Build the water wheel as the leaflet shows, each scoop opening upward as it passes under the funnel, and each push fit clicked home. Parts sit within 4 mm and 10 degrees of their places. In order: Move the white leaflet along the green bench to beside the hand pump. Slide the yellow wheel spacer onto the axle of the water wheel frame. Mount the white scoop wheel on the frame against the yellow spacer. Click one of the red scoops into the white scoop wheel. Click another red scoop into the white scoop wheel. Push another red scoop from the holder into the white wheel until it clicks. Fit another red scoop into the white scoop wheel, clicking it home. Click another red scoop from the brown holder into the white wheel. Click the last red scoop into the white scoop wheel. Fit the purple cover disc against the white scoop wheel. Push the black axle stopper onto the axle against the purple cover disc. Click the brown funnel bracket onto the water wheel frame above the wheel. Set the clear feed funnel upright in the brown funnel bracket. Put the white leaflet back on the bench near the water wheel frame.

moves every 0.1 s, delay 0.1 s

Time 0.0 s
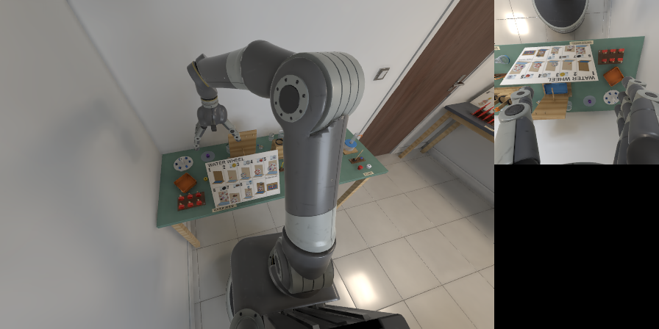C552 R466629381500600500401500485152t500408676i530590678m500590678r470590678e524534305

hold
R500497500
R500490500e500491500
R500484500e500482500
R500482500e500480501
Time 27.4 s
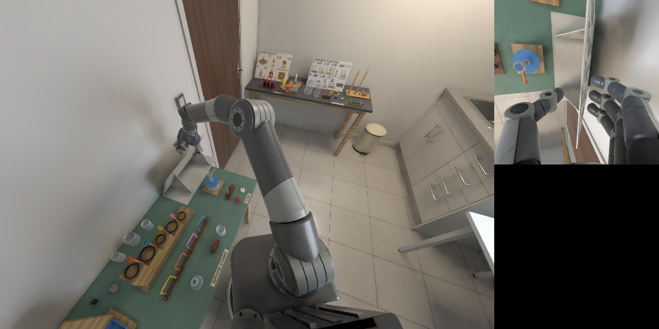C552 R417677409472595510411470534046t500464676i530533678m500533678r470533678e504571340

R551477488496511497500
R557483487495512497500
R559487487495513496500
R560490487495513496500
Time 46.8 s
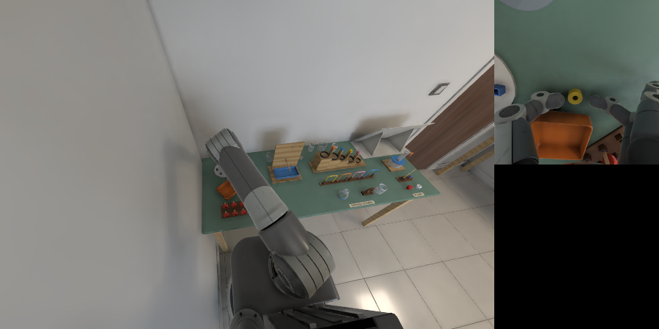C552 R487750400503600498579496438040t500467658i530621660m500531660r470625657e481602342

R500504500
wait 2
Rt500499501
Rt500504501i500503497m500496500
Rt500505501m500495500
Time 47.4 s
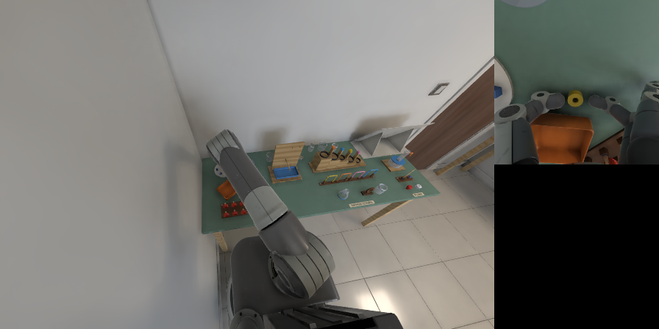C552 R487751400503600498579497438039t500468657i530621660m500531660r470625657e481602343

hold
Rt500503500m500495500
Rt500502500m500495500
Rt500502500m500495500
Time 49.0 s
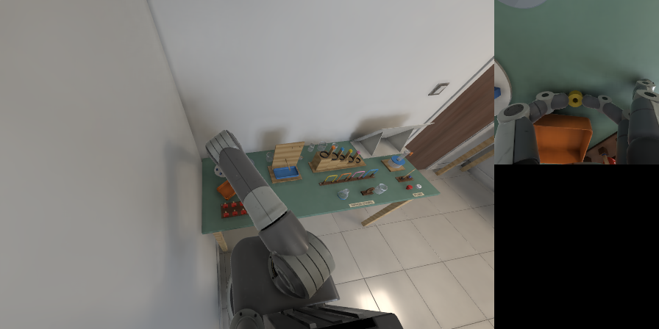C552 R487751400504600497578495438020t500475657i530611668m500519660r470612667e480603342

R499494501
R499486501m500491496r500492505
R500479500502499501500r500493504
R504474498502498501500
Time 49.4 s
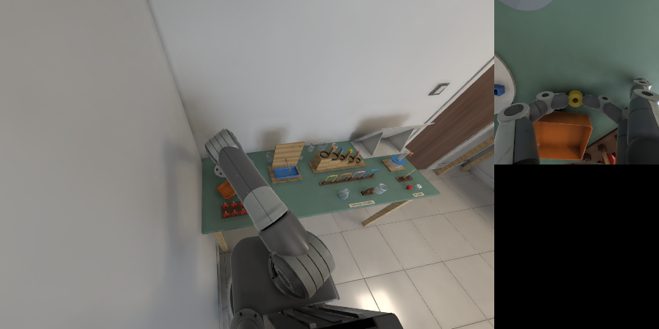C552 R487747400503600498579496438020t500475657i530605672m500519660r470604672e481598341

R518477495505495500500
R534484491508493500500r500497501
R542490489508491500500
R544492490509491499500r500497501
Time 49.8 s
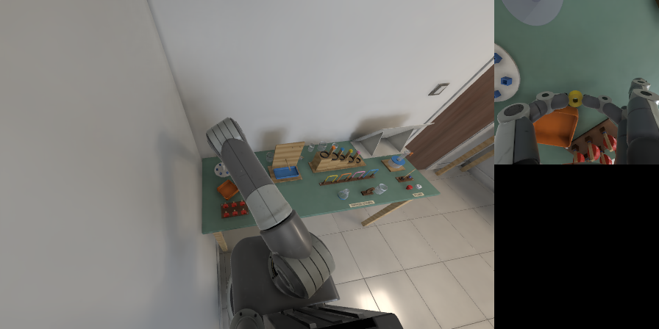C552 R497738397503600507584502445020t500475657i530604673m500519660r470599675e490583342

R542495490509491499500r500496501
R538496491508492499500
R535496493508492499500
R533496493508492499500
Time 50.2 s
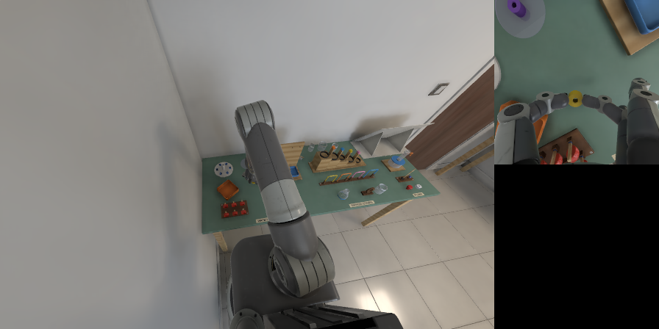C552 R514736394502598521590507458020t500475657i530604673m500519660r470594676e514575346

R534495494509492499500e563492504
R537494494511490499500e560496501
R539493494513489499500e556498498
R541493494515488499500e555502496
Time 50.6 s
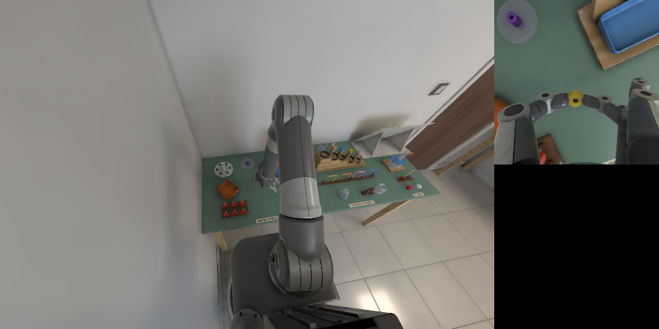C552 R528734391501594533595509471020t500475657i530604673m500519660r470594676e534572347

R545493495519486498500e562509495
R547492496523485497500e568516493
R545491497525486497500e567524491
R542492498526487497500
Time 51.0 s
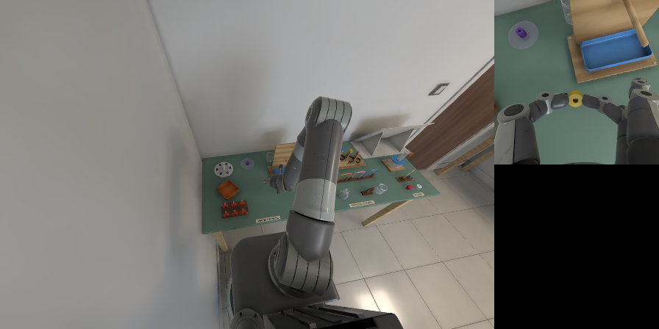C552 R549729390494579561599510497020t500475657i530604673m500519660r470594676e566578344

R538492501528488496500
R535493504530489495500
R531494507532492494500
R527495509533495494500
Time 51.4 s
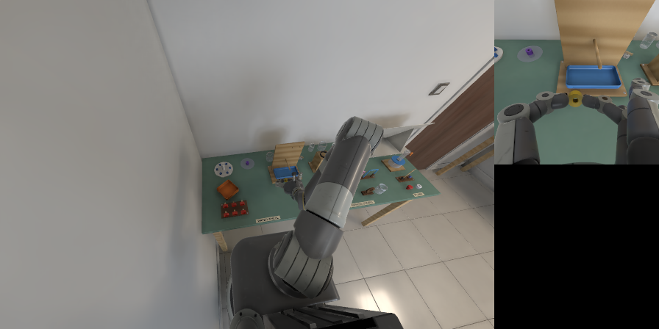C552 R565724392485548586598499517020t500475657i530604673m500519660r470594676e592597338

R520497512531497494500
R514498514528499494500
R507500513521500496500
R503502510513501498500
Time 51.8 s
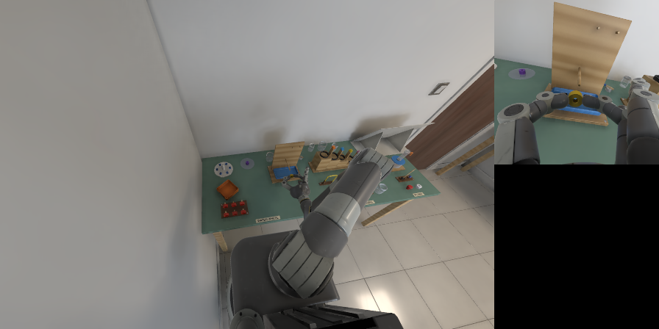C552 R572721398484509598597483518020t500475657i530604673m500519660r470594676e605620330

R501502506507501498500
R500502503503501499500
R500502502501501500500
hold
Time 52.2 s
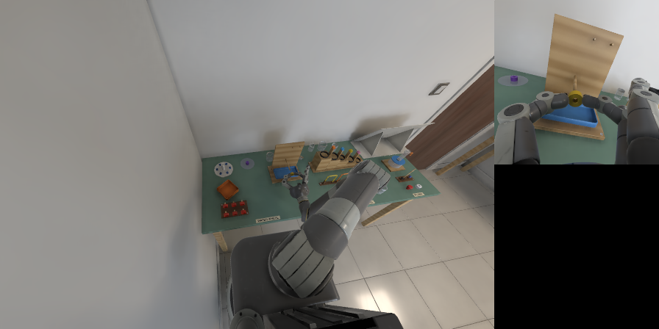C552 R572721400485500599597480515020t500475657i530604673m500519660r470594676e606626329

hold
R500500500
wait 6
R498501508t500504499m500492497
R496501515501500500500t500503499m500494498
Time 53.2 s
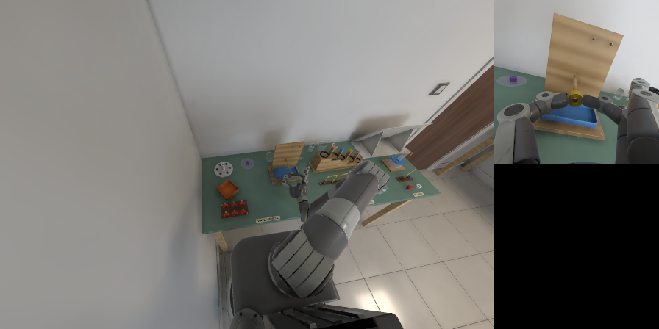C552 R572721401485500599597480515020t500475657i530604673m500519660r470594676e606626329

R496500515i500504497m500495498r500502500
R497500512t500502499i500506496m500496498r500505498
R498500513i500508494m500497498r500508497
R497500518i500510493m500497499r500509495
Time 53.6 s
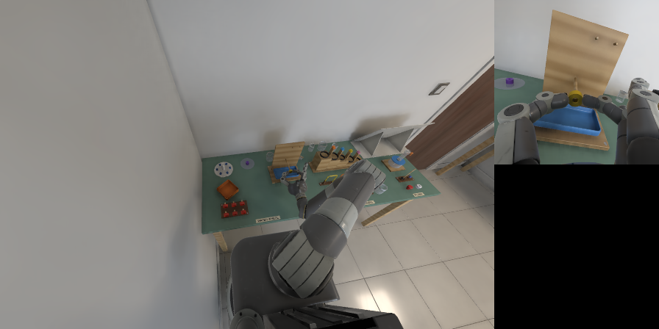C552 R571722407485499599597479514021t500475658i530605672m500519660r470598675e603627332

R496500523t500501500i500510493r500509495
R495500526i500510493m500497499r500508495
R495500526i500508494r500507495
R495500526i500505496r500506496
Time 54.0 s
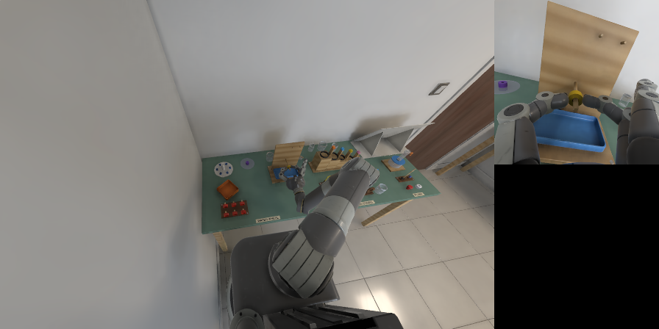C552 R569722418485499599597480514022t500474658i530614666m500519660r470608669e599627336

R495499526i500504497r500505497e485498513
R495499524m500497499r500504497
R496500518r500503498
R498500510i500502498
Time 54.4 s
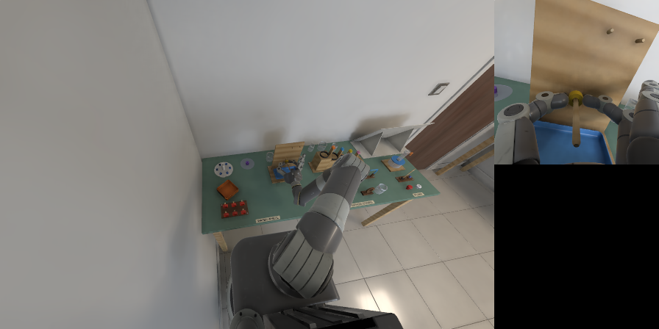C552 R567722428485499599597480515022t500474658i530618663m500520660r470614665e594628340

R499499505
R499500503
Ri500499501r500501500
Ri500498502
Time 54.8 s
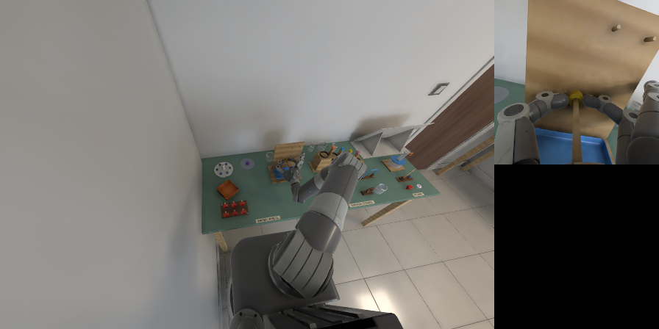C552 R567722431485499599597480514022t500475658i530619662m500520660r470616664e593628341

hold
Ri500501499r500502498
Rm500498499
Rt500501500i500501499m500499500r500501499
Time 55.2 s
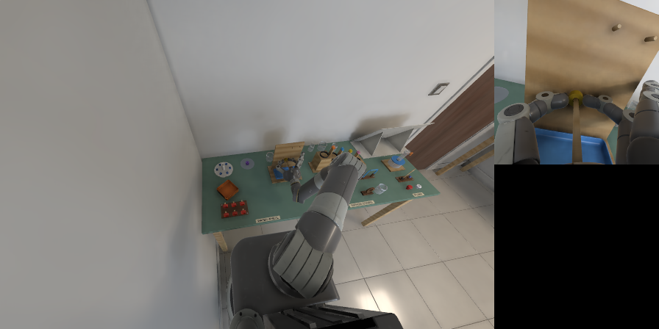C552 R567722431485499599597479514022t500475658i530618663m500520660r470618663e593628341

Rt500499500i500501499m500501500r500499501
Rt500497500m500502500
Rt500496500m500503500r500499501
Rm500503500
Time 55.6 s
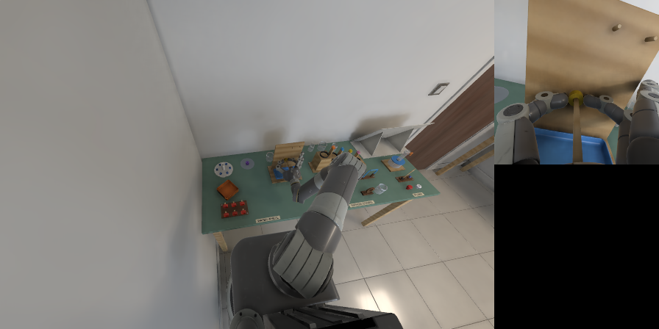C552 R567722431485499599597479514026t500472658i530615665m500522661r470618663e593628341

Rt500499500
Ri500505496m500502500r500502498
R501499499t500499500m500504499r500504497
R502499493t500496500i500505496m500507499r500505496
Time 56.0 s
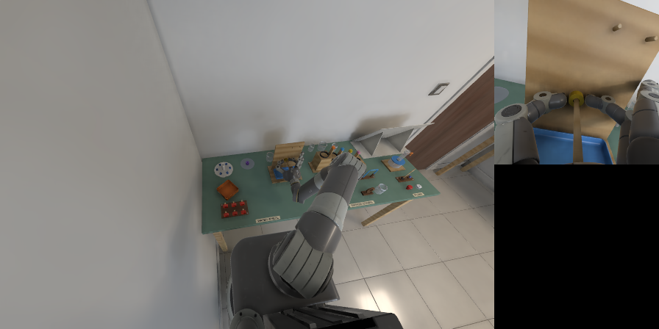C552 R567722431485499599597479514031t500471658i530617663m500525661r470619662e593628340

R502500487i500505495r500505496
R503500484i500505495
R503500484i500505496m500501500r500502498
R503500480i500503497
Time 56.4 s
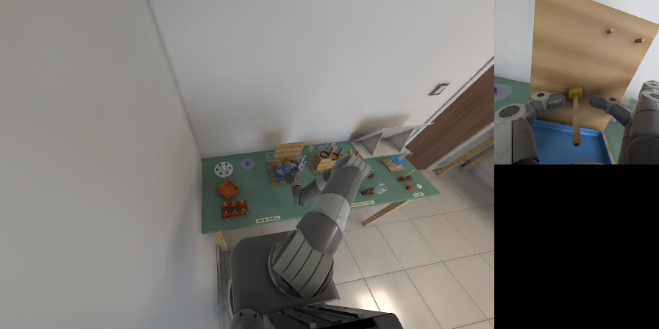C552 R568722424485499599597479514040t500468658i530619662m500531660r470624658e596627338

R504500476i500503497
R505500472i500505496
R505500470i500503497e511498490
R504500469500499500500
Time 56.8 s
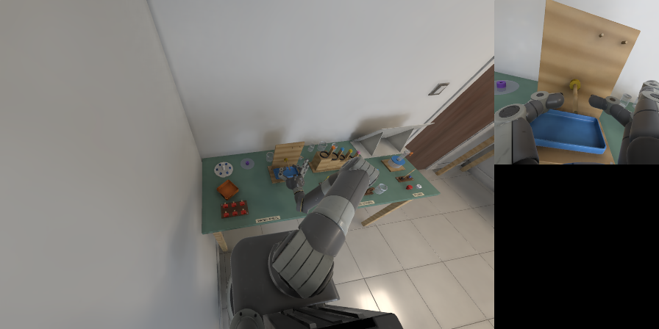C552 R570722412485500599597479514040t500467658i530620662m500531660r470625657e602626333

R505500470i500505496
R505500474i500503497
R504500479
R502500486i500505496
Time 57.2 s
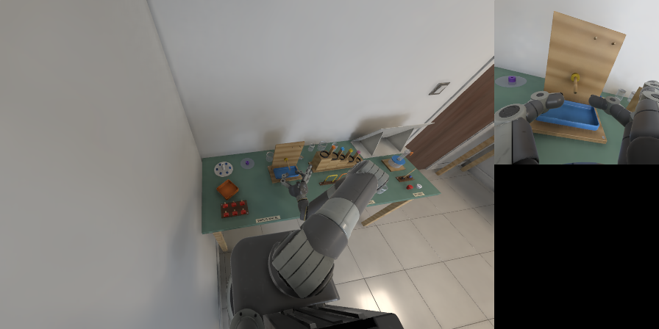C552 R572721401485500599597479515040t500467658i530617663m500531660r470625657e606626328

R501500491i500504497
hold
Ri500505496
Ri500504496
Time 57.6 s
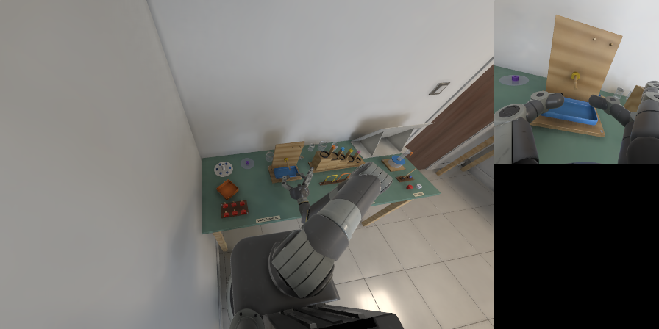C552 R572721398485499599597479515040t500467658i530622659m500531660r470625657e608626327

R500500500
Ri500503497
Rt500493507i500505496m500507507
Rt500478517m500525517
Rt500457519i500503497m500546518
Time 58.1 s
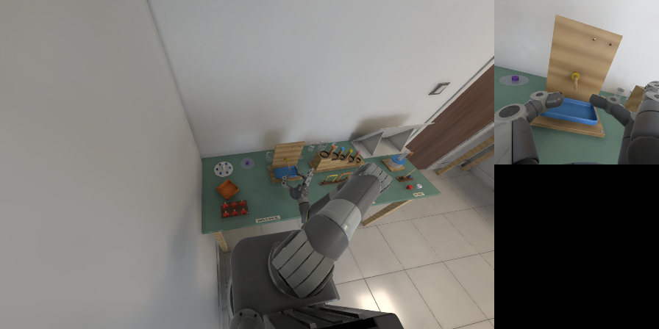C552 R572721398485499599597479515057t500460666i530624657m500540669r470625657e608626327

Rt500451511m500549509
Rt500462502m500533501
Rt500478497m500515498
hold
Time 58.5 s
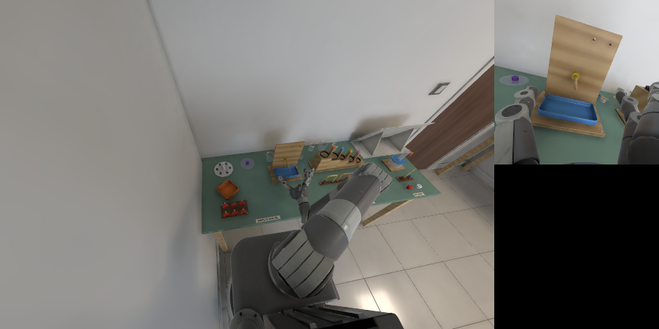C552 R572721398485499599597479515152t500410677i530625657m500589678r470625657e608626327

hold
R496491499496503506500t500504500m500495500
R490480500491505512500t500512500m500487500
R481468507489507515500t500512500m500488500e494455505
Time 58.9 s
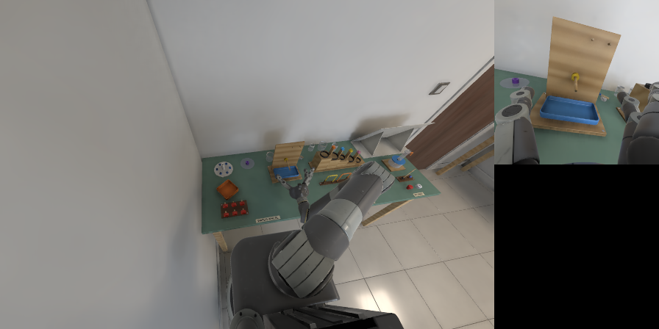C552 R571719398488503599598486513152t500410676i530625657m500586678r470625657e608624327

R473461514488508517500t500510500m500489500e488450507
R466459519488509518500t500508500m500488500e486450505
R462459521488510518500t500507500m500488500e485452503
R459461522489511519500t500506500m500488500e481457505
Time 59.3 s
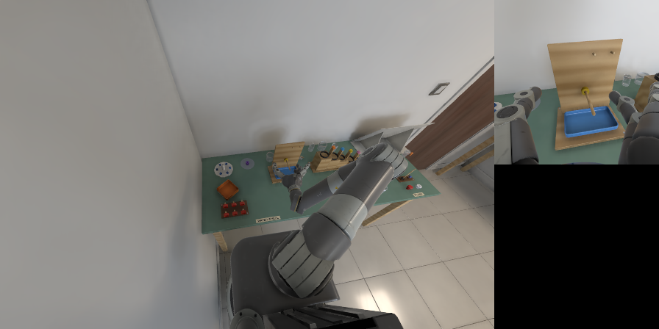C552 R557701406499521598598517497120t500424677i530625657m500568678r470625657e602599329

R456464523489512520500t500507499m500488500
R454468523489513521500t500507499m500488500
R452472522489514521500t500508499m500488500
R451477521488515522500t500509500m500488500e471479514
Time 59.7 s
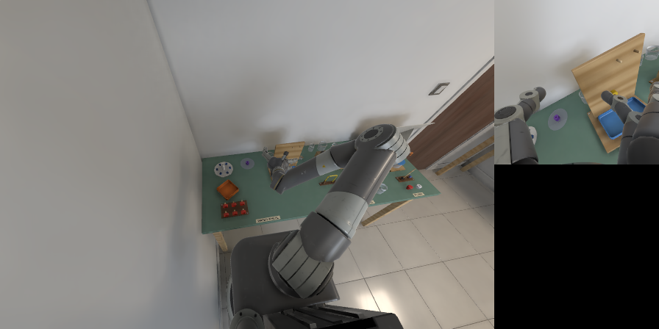C552 R540688414507536593588542477101t500431676i530625657m500555678r470625657e595588331

R450481520488516523500t500510500m500488500
R450487518488516522500t500510500m500488500
R451492516488516522500t500510500m500488500
R451496515488517522500t500510500m500489500
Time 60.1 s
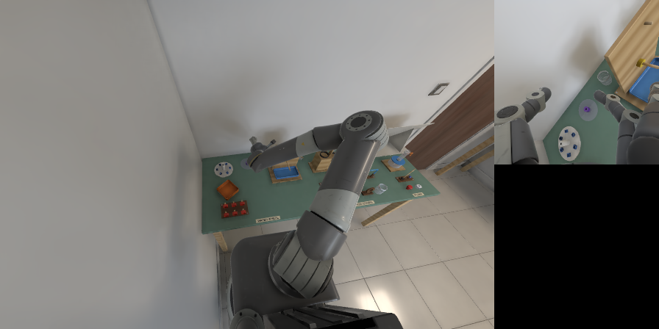C552 R515681423513558581556563446073t500443676i530625657m500539678r470625657e579581340

R452501513488518521500t500509500m500495500e471509520
R452506511487518520500t500512500m500496500e472515520
R453511510486518520500t500512500e471518520
R454516509486518519500t500512500e469521520
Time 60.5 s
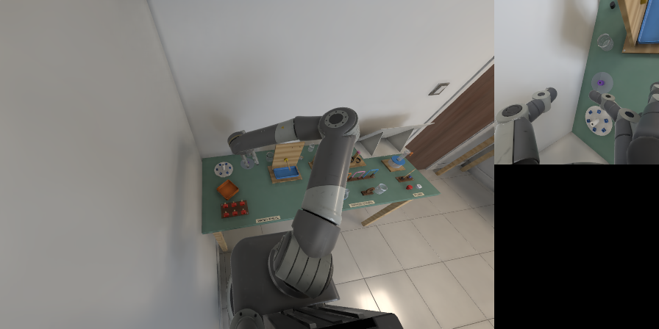C552 R497683428513574566523563425057t500453676i530625657m500533678r470625657e569584346

R454520508485519518500t500507500e468526520
R455526506484520517500t500504499i500498502m500492498r500498502e466530519
R457531505484519515500t500503500i500500501m500499500r500500499e464533517
R460536503483519513500t500505499i500499501m500495499r500499501e462538515
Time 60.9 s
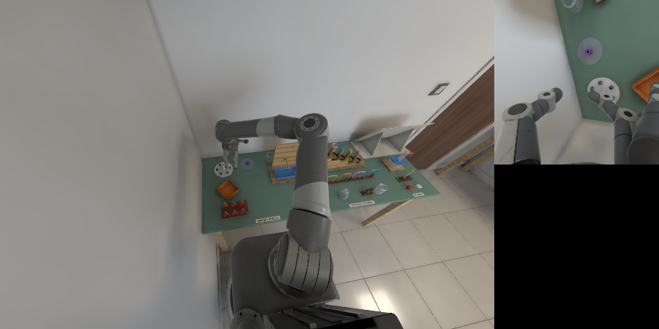C552 R476694430508590543483544412043t500462676i530624657m500528677r470624657e554596355

R462541502482519512500t500512498i500496503m500486496r500495504e459543513
R467544502483518509500t500502500i500500499m500500499r500501500e457545509
R474545501485517506500t500500501i500504496m500507502e458544504
R481541500487514504500i500505496m500511503
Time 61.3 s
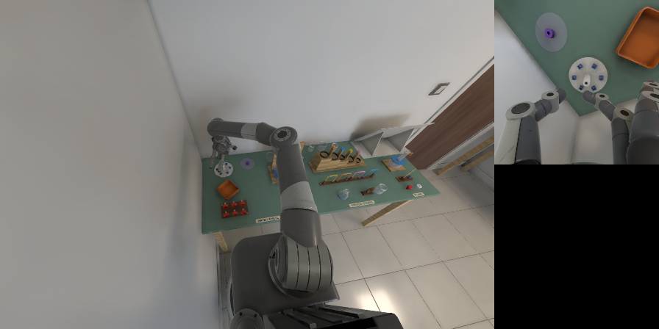C552 R459715430502599513449512415035t500468675i530619662m500526677r470623658e531619361

R489535501490511503500i500505496
R495524501494507502500i500505496r500501499
R498515500497504501500
R500508500498502500500
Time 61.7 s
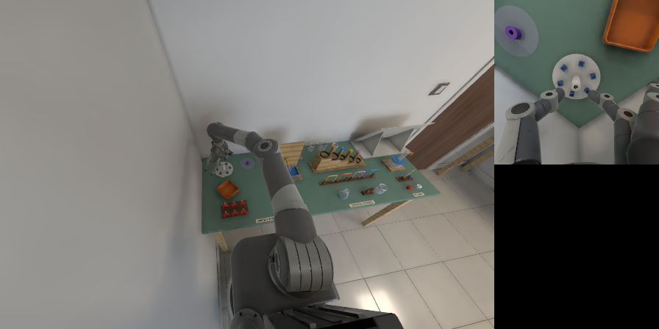C552 R456726430500600501440501420042t500466676i530624658m500531678r470624657e521628360

R500505500
R500503501
hold
hold
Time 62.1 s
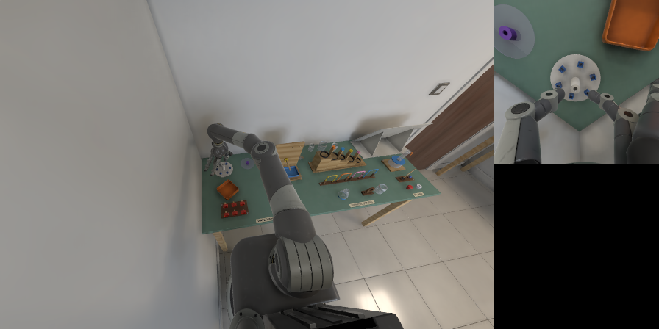C552 R455728430500600500439500421042t500466676i530625657m500531678r470625657e518631359

hold
R500500500500501500500
hold
R501500500500500500500
hold
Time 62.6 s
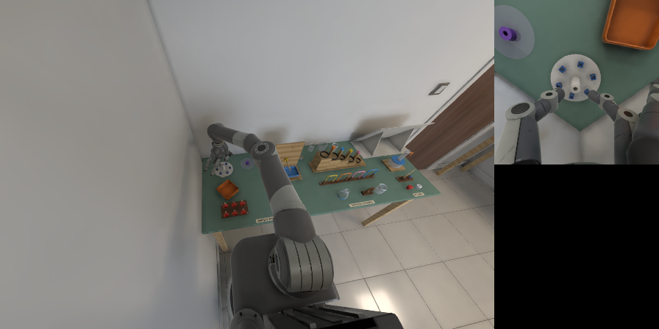C552 R455728430500600500438500422042t500466676i530625657m500531678r470625657e518631359

R500501500
R499509502
R499518503
R499523502
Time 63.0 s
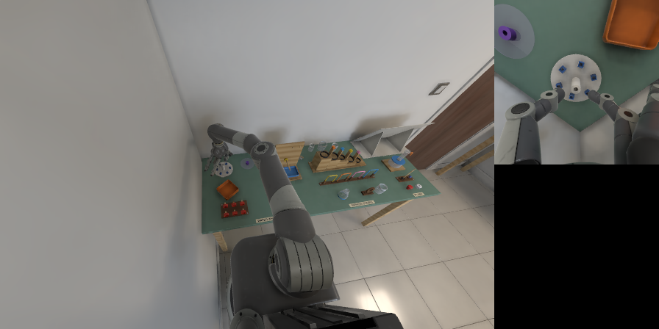C552 R455730431500600500438500421042t500466676i530625657m500531678r470625657e516634358

R500522500
R500516500
R500510500
R500505500
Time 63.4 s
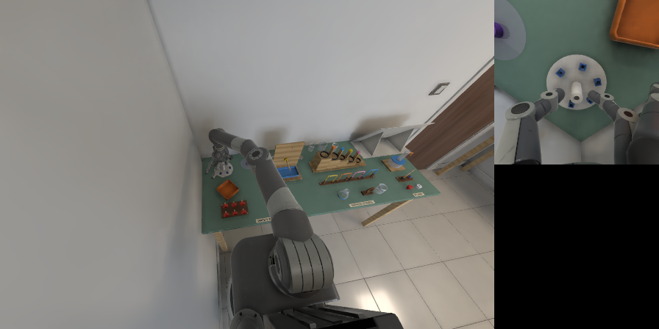C552 R455739431500600500438500421042t500466676i530625657m500531678r470625657e512639357

R500503500
hold
hold
R500500500t500505500m500496500
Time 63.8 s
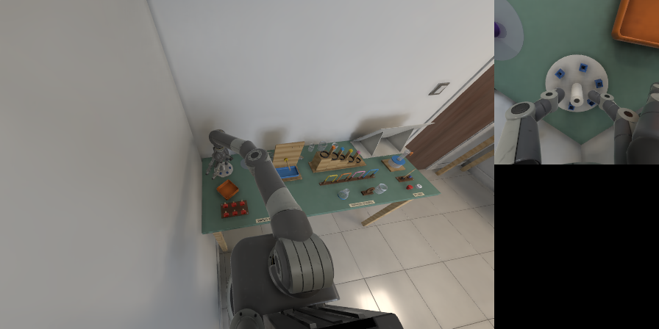C552 R455740431500600500438500421042t500466676i530625657m500531678r470625657e512639357

Rm500495500
Rt500505500m500495500
Rt500505500m500495500
Rt500505500m500495500
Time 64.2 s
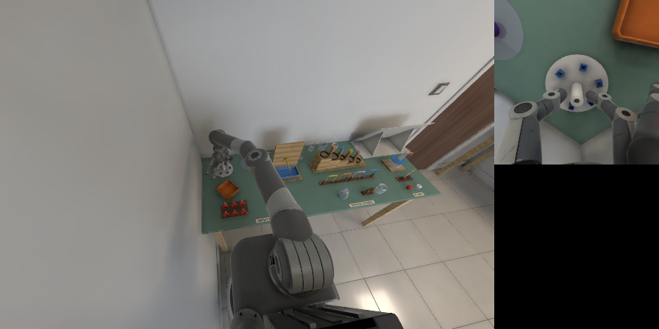C552 R455740431500600500438500421031t500472676i530625657m500526678r470625657e512640357

Rt500505500m500495500
Rt500505500m500495500
Rt500505500m500495500
Rt500505500m500495500
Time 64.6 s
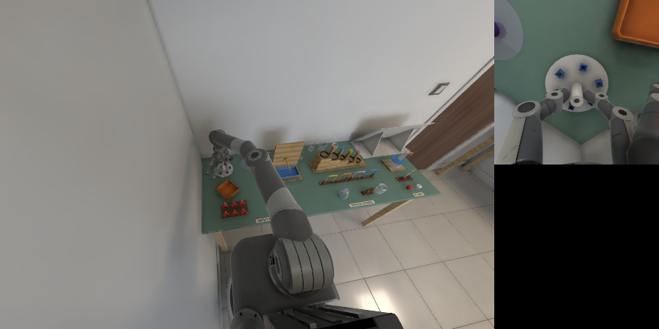C552 R455740431500600500438500421020t500477676i530625657m500520678r470625657e512640357

Rt500501499m500498499
Rt500510496i500496503m500484493r500496503
Rt500519492i500493506m500470486r500493506
Rt500526488i500493506m500462479r500493506
Ri500492506m500463480r500492506
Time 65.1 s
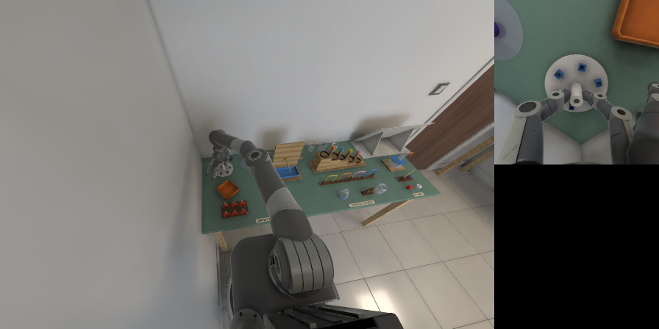C552 R455740431500600500438500421016t500479675i530620661m500518677r470620661e512640357

Ri500492506r500492506
Ri500492506m500463480r500492506
Ri500492505r500492505
R500498500i500492505r500492505
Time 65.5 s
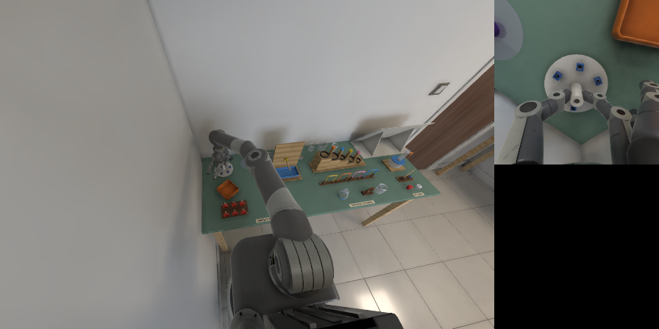C552 R455740431500600500438500421015t500480675i530611668m500518677r470611668e512640357

R500492500i500492505r500492505
R500484500i500492505r500492505
R501478499501499499500
R502475499503498498500
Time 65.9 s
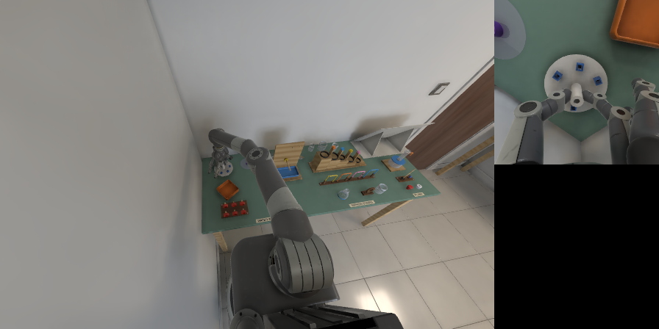C552 R455735431500600500438500421015t500480675i530601674m500518677r470601674e515635358

R505474497507495495500e522476506
R511474495511492492500e526469506
R516474491513489489500
R525473487514487485500
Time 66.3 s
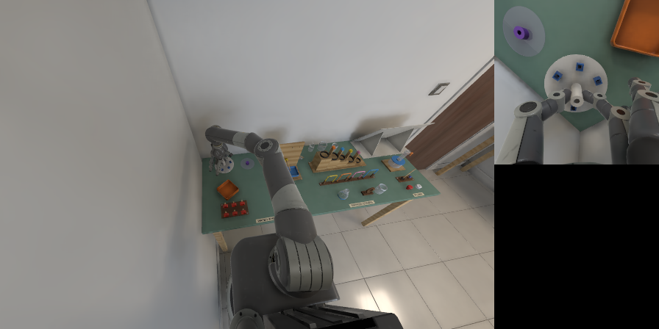C552 R459725430509599514447517417015t500480675i530599675m500518677r470599675e526622360

R532472484514485481500
R539472483513483478500
R544475481512482476500e509461494
R547479480510482474500e508468493
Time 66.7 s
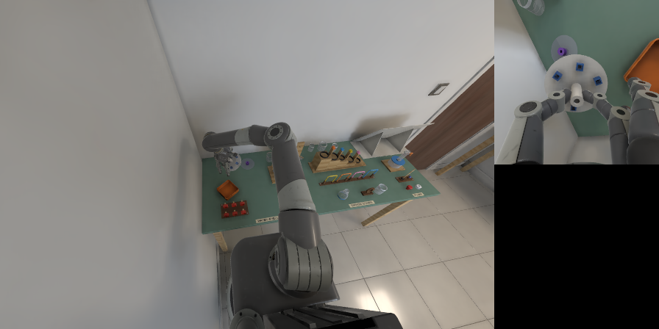C552 R474713423529587540477547414015t500480675i530599675m500518677r470599675e533602359

R549483479508481473500e506470492
R550486479506480473500e506473492
R553490478505480473500e507479493
R555494477504480474500e510486495
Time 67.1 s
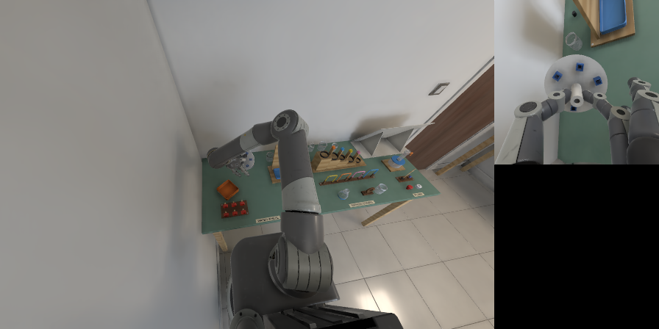C552 R496705415543567561524557421014t500480675i530599675m500518677r470599675e537590355

R556498477503479474500e512489496
R558501477503478475500e514495497
R559505477504477476500e517502499
R560509477505477477500e521511502
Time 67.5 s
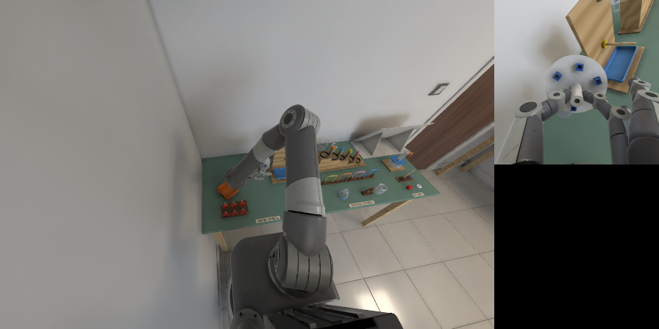C552 R518704406542549577562546437014t500480675i530599675m500518677r470599675e542587354

R561512476505477478500e525521503
R561515477507477479500
R559519478508477480500
R557523480510477482500
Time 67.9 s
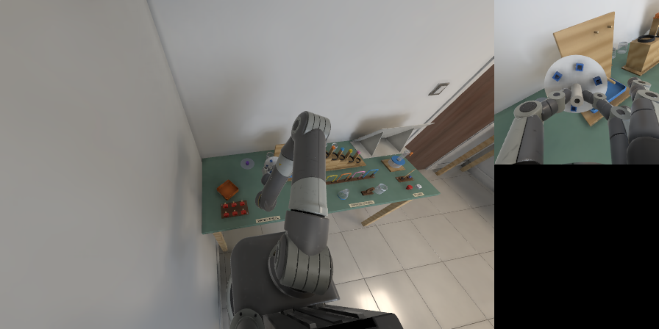C552 R544708396524530592592524468014t500480675i530599675m500518677r470599675e553594355

R554524483512478484500
R547524487512482487500
R537521492512485489500
R524515497510489491500
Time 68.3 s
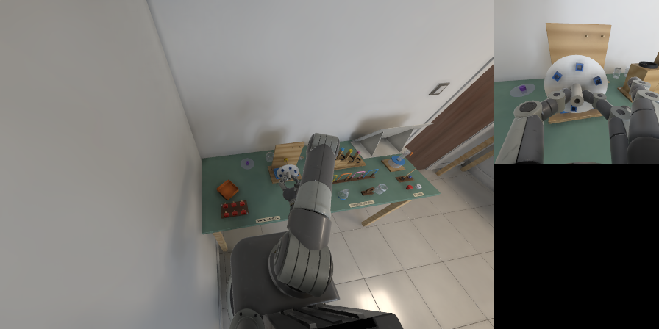C552 R568719389496510599600500504014t500480675i530599675m500518677r470599675e575621352

R513509501507492494500e518522490
R506505503504496497500e512511493
R503502503502499498500e505505497
R500500502501500499500
